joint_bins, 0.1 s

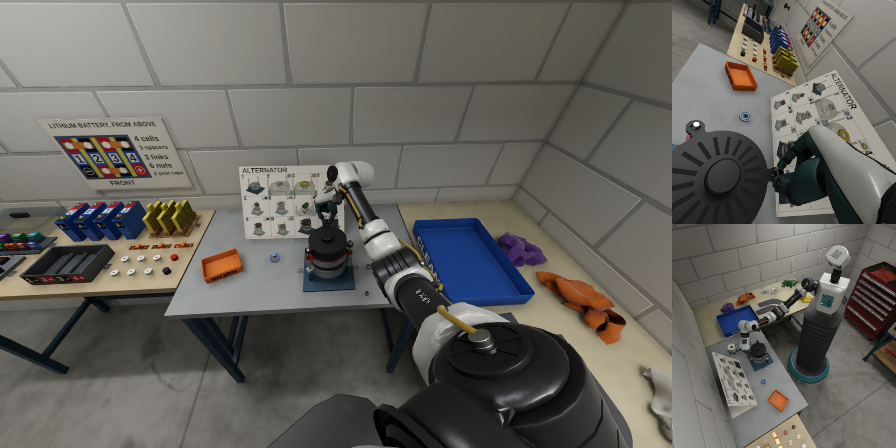R joints 42 29 68 44 -82 -35, 593 -416 184, -1 -1 -100, 90 44 -1, 3, tips 14 34 124, 17 58 126, 6 44 66, -10 40 58, -21 40 53. Torso joints 443. Base. Head -37 41. Camera 62 -56 733, 60 -45 -66, -60 -80 0

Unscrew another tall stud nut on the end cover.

122 121 138 99 131 168 18 128 128 128 128 129 128 128 128 128 128 128 128 128 128 128 128 128 128 128 128 128
